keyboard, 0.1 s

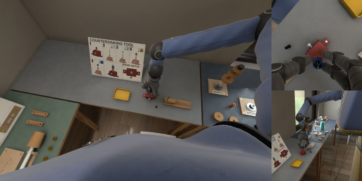R 106 820 416, 0 100 0, -51 0 86, 21, tips 0 -23 176, 15 21 178, -15 21 178. Camera 916, 0 89 46, 100 0 0

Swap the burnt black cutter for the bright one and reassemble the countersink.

> q10
